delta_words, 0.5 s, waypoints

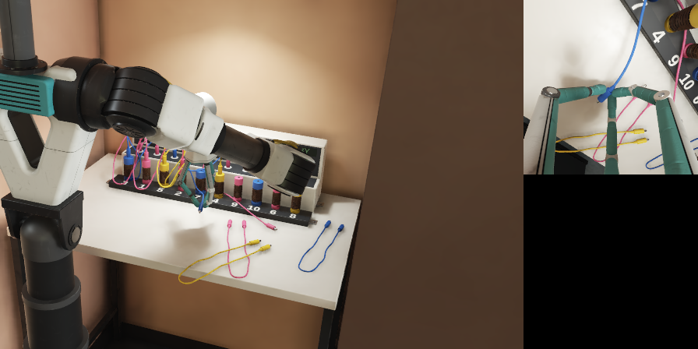R -109 789 1445, 7 100 4, 100 -8 5, 6, tips 0 -14 197, 4 6 196, -4 5 197. Base. Camera 864, 3 43 90, 100 -8 0

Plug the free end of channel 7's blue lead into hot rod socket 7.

R left 19 up 70 away 54 tipaway 49 cw 3 tipright 9 open 28t500528489i473482485m530480482 B500500500
